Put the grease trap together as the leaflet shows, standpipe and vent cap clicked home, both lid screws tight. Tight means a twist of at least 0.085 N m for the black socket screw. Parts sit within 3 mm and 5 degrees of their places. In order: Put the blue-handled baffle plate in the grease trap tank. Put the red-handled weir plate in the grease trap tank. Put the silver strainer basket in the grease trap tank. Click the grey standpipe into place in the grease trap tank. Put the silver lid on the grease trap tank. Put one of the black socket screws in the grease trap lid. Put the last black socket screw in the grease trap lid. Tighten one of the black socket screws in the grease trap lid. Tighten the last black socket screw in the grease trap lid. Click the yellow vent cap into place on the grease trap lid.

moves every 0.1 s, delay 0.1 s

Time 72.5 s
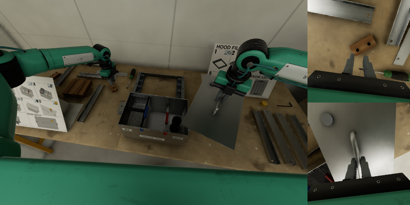C553 R567601329501600500578500437012e647546284 L433640398500600500519500598022e385554324 E503553

R436496495500530501500e461495551
R437496494501529501500e455493549
R438496494501529501500e452495546
R438496495500529501500e449496543
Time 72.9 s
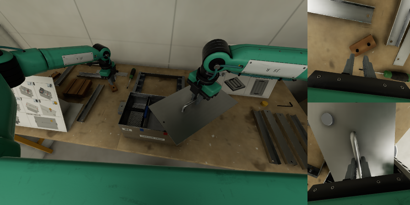C553 R543601328501600500546500411012e635544300 L433639398500600500519500598022e385553324 E503553

R437496495500530501500e444495540
R438497495501530501500e443495535
R445497495501526501500e449496527
R454497496501521501500e456496520
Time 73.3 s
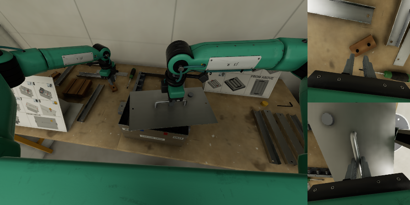C553 R517601327500600500502500400012e612542317 L433639398500600500519500598022e385554324 E503553

R467498497500516501500
R479497498500510501500
R491497498500505500500
R498496499501501500500
